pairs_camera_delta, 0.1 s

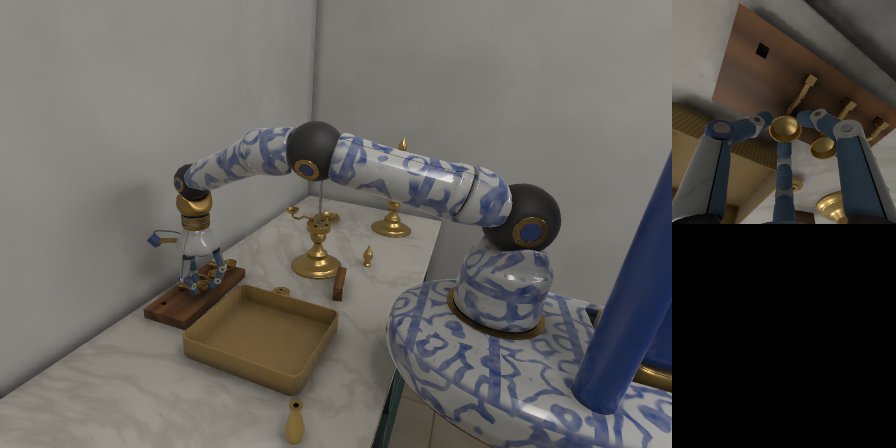R -320 141 885, -7 92 39, 32 -35 88, 33, tips 0 -23 147, 22 13 147, -20 12 147. Base. Camera 555, 7 -92 -39

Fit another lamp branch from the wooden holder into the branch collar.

grip=-16 thumb thumb_x=+0 thumb_y=+3 thumb_z=-1 index index_x=-3 index_y=-2 index_z=+0 middle middle_x=+4 middle_y=-3 middle_z=-2 | base forward=+0 left=+0 turn_left=+0.0
